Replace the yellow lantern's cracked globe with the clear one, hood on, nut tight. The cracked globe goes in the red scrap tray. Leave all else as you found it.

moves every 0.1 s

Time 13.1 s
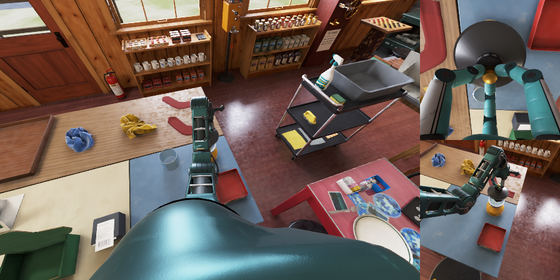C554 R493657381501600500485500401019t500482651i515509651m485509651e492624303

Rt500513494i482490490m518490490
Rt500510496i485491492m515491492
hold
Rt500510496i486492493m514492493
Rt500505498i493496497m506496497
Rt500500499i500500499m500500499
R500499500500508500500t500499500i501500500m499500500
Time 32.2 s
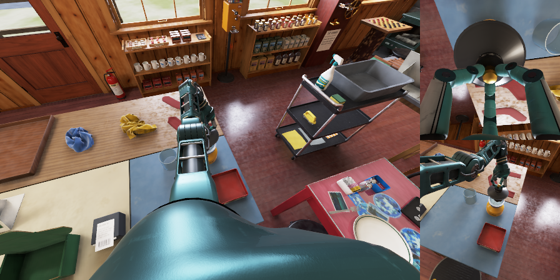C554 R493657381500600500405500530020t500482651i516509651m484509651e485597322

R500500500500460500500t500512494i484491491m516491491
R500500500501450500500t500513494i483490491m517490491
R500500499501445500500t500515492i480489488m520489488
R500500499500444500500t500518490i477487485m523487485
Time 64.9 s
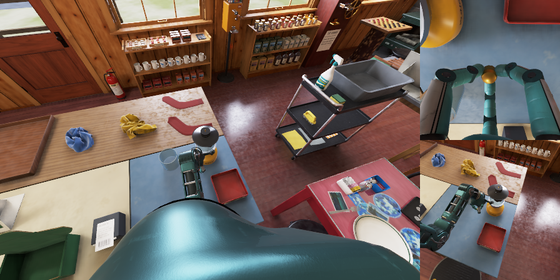C554 R481697342500600499480499402019t500481652i515509651m486508651e491645261

R499552496i487489492m513490492
R499548497i487489492m512490492
R499541498i488489492m512490492
R500531499i488489492m512490493
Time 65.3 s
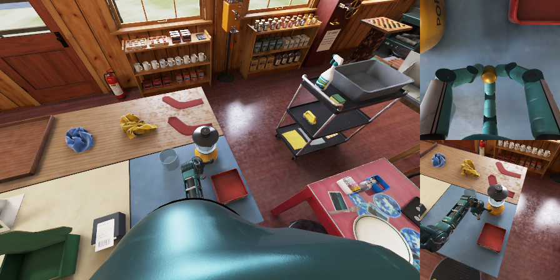C554 R480716341500600499480499402019t500481652i515509651m486508651e491646260

R500523499i487488492m512489493
R500515500t500517491i487488492m512489492
R500510500t500514493i490490494m509490494
R500506500t500512494i493491495m507492495
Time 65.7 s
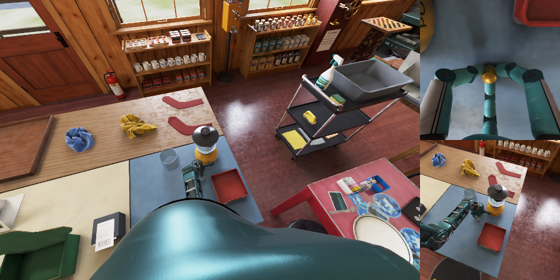C554 R480723341500600500480500402019t500481652i515509651m486508651e491645262

Rt500513494i493491496m506492496
Rt500514493i490489494m509490494
Rt500517491i487487491m513488491
Rt500518490i484485489m515486490
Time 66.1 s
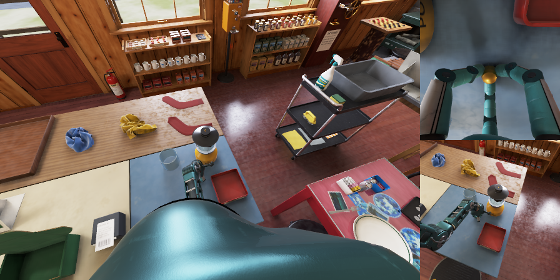C554 R480723341500600500480500402019t500481652i515509651m486508651e491645262

R500501500t500509496i492492496m508493496
Rt500500501i500500501m500500501
R500500500t500499500i501501500m499501500
Rt500498500i501501500m499501500
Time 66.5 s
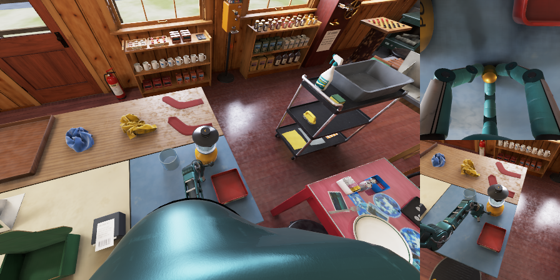C554 R480723341500600500479500402022t500480652i517510652m484509652e491645262

R500497501t500498499i502501499m498501499
R500489501t500497500i502501500m498501500
R500477501t500491500i508504500m492505500
R501466500t500486501i512507501m487507501
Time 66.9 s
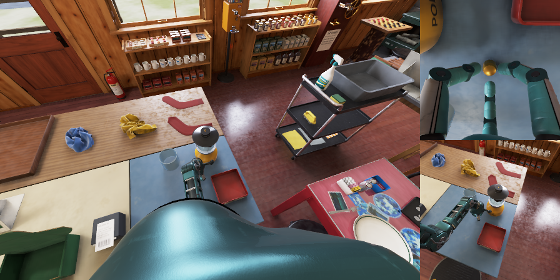C554 R480718341500600500479500402030t500475652i520511652m481511651e491646260

R501457501t500483501i516509501m484510501
R501452503t500483501i516509501m483510501
R501449505t500489500
R501448505i507504500
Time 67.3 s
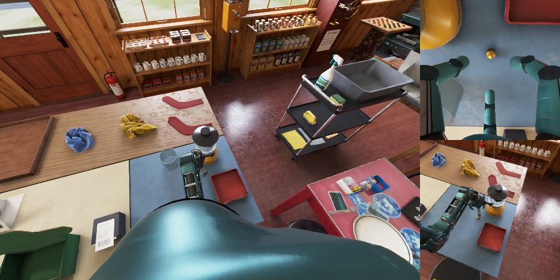C554 R481697342500600500479501402071t500455653i537522653m462522653e491646260

R501449506500501500500
R502449506
R502448508499501500500
R503449510
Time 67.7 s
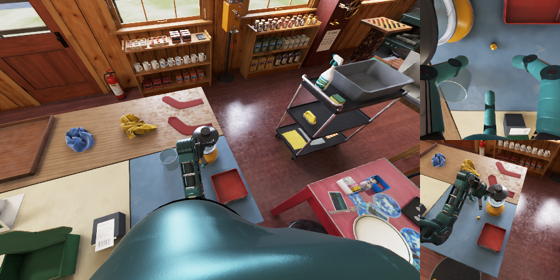C554 R482672345500600501478501402077t500454653i541523653m460523653e490644268

R504452515499501500500
R506454522499502500500
R509461530499503500500
R512472537500504500500
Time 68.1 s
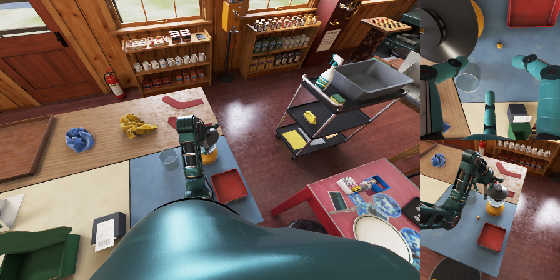C554 R485654356500600500475500403077t500454653i541523653m460523653e488637284

R513483543500504500500
R513493545500504500500
R513500541500504500500
R511502535501503500500
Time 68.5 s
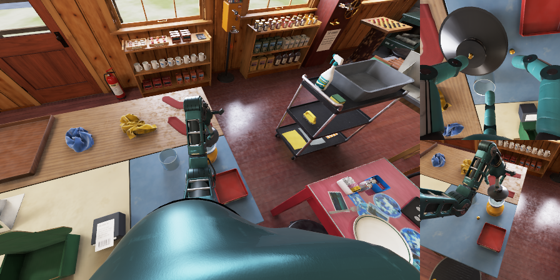C554 R491651374500600499469499405077t500454653i541523653m460523653e490627299

R508501528501502500500
R505501520501502500500
R504500512
hold
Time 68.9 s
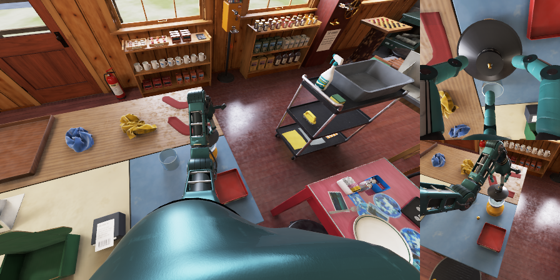C554 R493651381500600499467499406077t500454653i541523653m460523653e491622305

hold
hold
R499508499t500505500i496497500m504497500
R499515500
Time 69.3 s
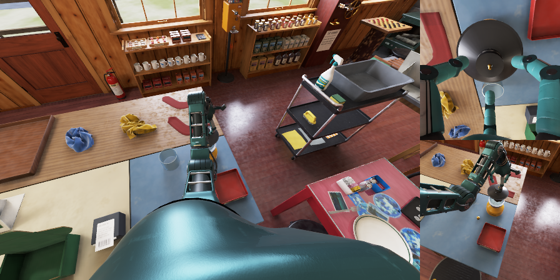C554 R493653381500600500467499406072t500456653i539522653m461522653e491622305

R499520500t500505500i495497500m504497500
R500520500t500505500i495497500m504497500
R500517499t500505500i495497500m505497500
R500511500t500506500i495497500
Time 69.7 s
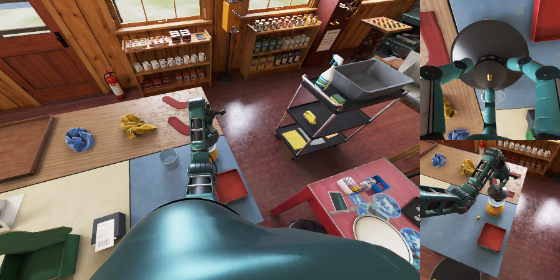C554 R493660381500600500467499406061t500462653i534520653m466520653e491625302

R500505500t500506500i495497500m505497500
Rt500506500i495497500m505497500
R500500500t500502500i495497500m505497500
Rt500500499i499500500m505497500
Rt500505498i495497498m504498498
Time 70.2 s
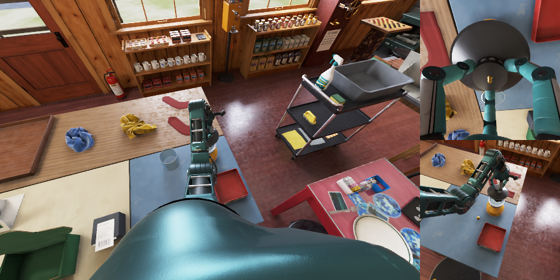C554 R493662381500600500467500406050t500467652i529517653m472516653e491625302

Rt500511497i489493496m510494496
Rt500515496i482490493m515491494
Rt500515495i482489492m516490493
Ri482489493
hold
R500498500
R500493500
R500485500
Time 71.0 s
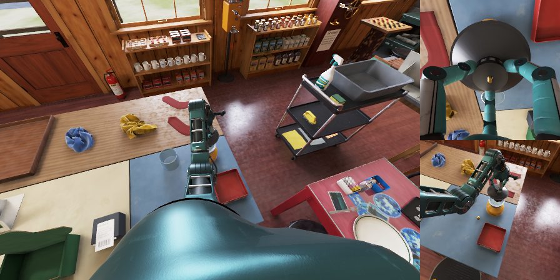C554 R493661381500600500467500406048t500468652i529517652m473516652e491625302

R500475500
R500467499
R499466498
R497470496500499500500
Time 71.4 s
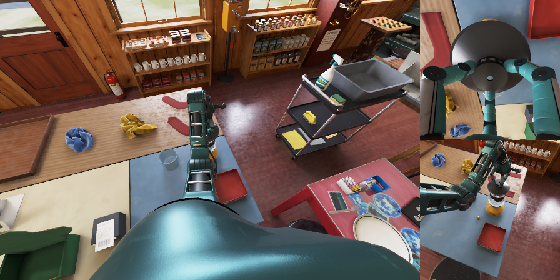C554 R493648381499600500467500406048t500468652i529517652m473516652e491621306

R490479487500497499500
R482487477500496500500
R474495467499494500500
R470499461499492500500
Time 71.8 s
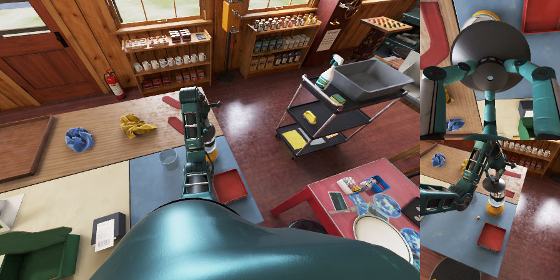C554 R486642372500600500473500404048t500468652i529517652m473516652e487624302

R469502459500492500500
R471507461500492500500
R474519465499492500500
R477531469499492500500
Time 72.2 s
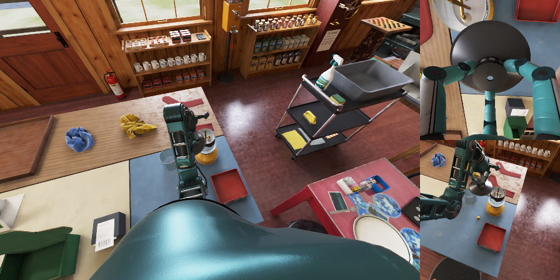C554 R473646356500600501485501401048t500468652i529517652m473516652e483633290

R480539474499493500500
R483543477499494500500
R484545478499494501500
R484546479500494501500
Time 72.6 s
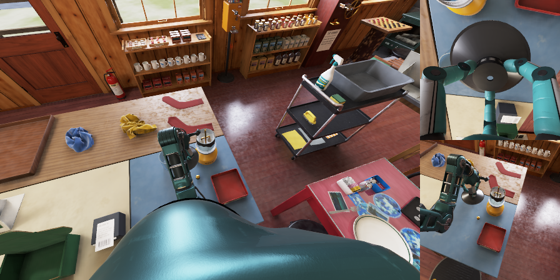C554 R465665345500600500495500400048t500468652i529517652m473516652e484641274

R484545479500494500500
R484545479500494500500i483489493m516491494
R485546480500494501500i483489493
R486546481500494501500i483488493
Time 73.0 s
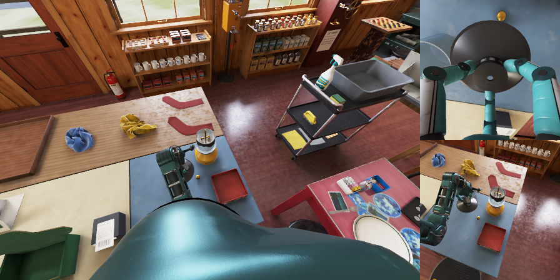C554 R458685336500600499504499400048t500468652i529517652m473516652e486645262

R487546482501495500500i483488493
R489545485501496500500i483488493
R492541489500497501500i483488493
R495535493500498501500i483488493
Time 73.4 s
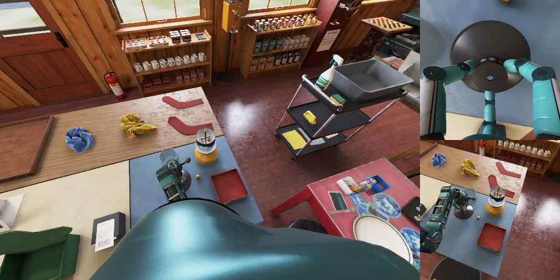C554 R453704330500600500510500401048t500468652i529517652m473516652e488646255

R498527497i483488493
R500520499i483488493
R500513500i483488493
R500507500i483488493
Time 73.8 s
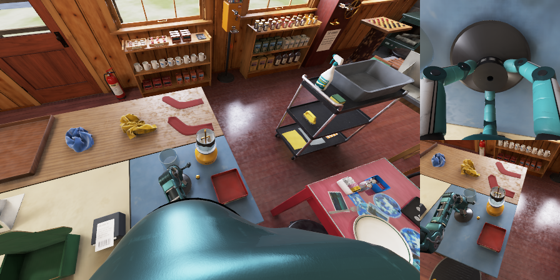C554 R453714329500600500511500401048t500468652i529517652m473516652e488646255

R500503500i483488493
Ri483488493
Ri483488493
Ri483488493
Rt500510497i487491495m512493496
Rt500504499i495497499m504498499
Rt500499500i501500500m499500500
R500500500500501500500t500499500
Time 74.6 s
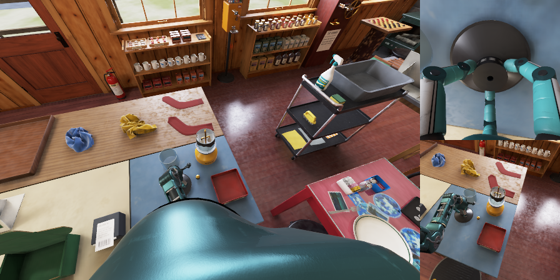C554 R453715329500600500511500401050t500467652i530517653m472516652e488646255

R500498500t500498500i501501500m499501500
R500492500t500498500i502501500m498501500
R500483501t500495500i505503500m495503500
R502470503t500490500i509505500m491505500
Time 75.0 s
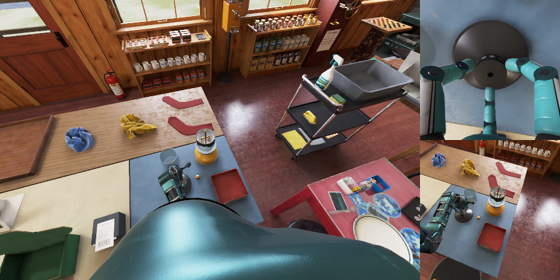C554 R453711329499600500510500401056t500464653i532519653m469518652e488646255

R505460506500501500500t500485500i512507500m487508500
R509455511500503500500t500483500i514508500m485509500
R513453517500505499500t500482500i515509500m484509500
R515453521499506499500t500483500i516509500m484509500
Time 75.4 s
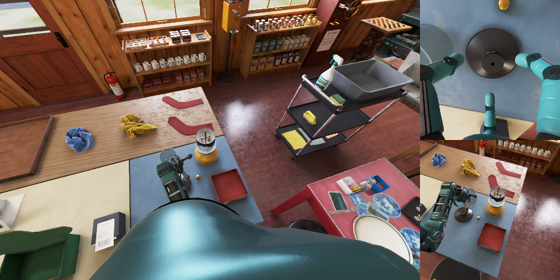C554 R456692334500600501506501400094t500444653i548528653m452528653e488646258

R516454522499506500500t500483500i516509500m484509500
R517454523499506500500t500487499i512507499m488507499
R518455524500507499500
R518456524500507499500t500497500m497502500
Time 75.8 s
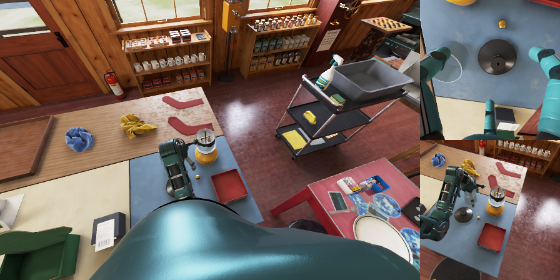C554 R464672343500600500496500400131t500426652i564537653m437537652e485643270

R519456524500507500500
R520459527499507500500
R522463530499508499500
R525475534500508499500
